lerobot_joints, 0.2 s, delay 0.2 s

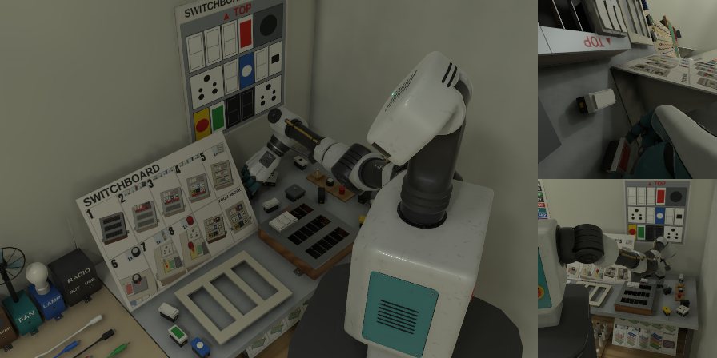R joints 38 41 47 76 -85 -123, 518 -497 32, 45 -4 -89, 8 100 0, 23, tips 13 20 124, 16 73 125, 6 44 70, -10 40 62, -21 40 56. Torso joints 368. Base. Camera -37 599 1051, 33 -71 -63, -91 -42 0
{"j1.pos": 38.2, "j2.pos": 41.1, "j3.pos": 46.6, "j4.pos": 75.6, "j5.pos": -84.6, "j6.pos": -123.4, "grip.pos": 24, "thumb_x.pos": 13.3, "thumb_y.pos": 19.8, "thumb_z.pos": 124.2, "index_x.pos": 16.1, "index_y.pos": 72.7, "index_z.pos": 125.0, "middle_x.pos": 6.4, "middle_y.pos": 43.9, "middle_z.pos": 70.1, "ring_x.pos": -9.5, "ring_y.pos": 40.0, "ring_z.pos": 62.1, "little_x.pos": -20.8, "little_y.pos": 39.6, "little_z.pos": 55.7, "t1.pos": 368.2, "forward.pos": 0.0, "left.pos": 0.0, "turn_left.pos": 0.0}

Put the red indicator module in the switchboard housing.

{"j1.pos": 32.9, "j2.pos": 45.2, "j3.pos": 62.9, "j4.pos": 76.8, "j5.pos": -87.7, "j6.pos": -107.4, "grip.pos": 9, "thumb_x.pos": 17.8, "thumb_y.pos": 42.1, "thumb_z.pos": 118.4, "index_x.pos": 17.6, "index_y.pos": 50.2, "index_z.pos": 119.1, "middle_x.pos": 6.4, "middle_y.pos": 43.9, "middle_z.pos": 65.2, "ring_x.pos": -9.5, "ring_y.pos": 40.5, "ring_z.pos": 57.8, "little_x.pos": -20.6, "little_y.pos": 39.9, "little_z.pos": 53.1, "t1.pos": 368.2, "forward.pos": 0.0, "left.pos": 0.1, "turn_left.pos": 0.0}
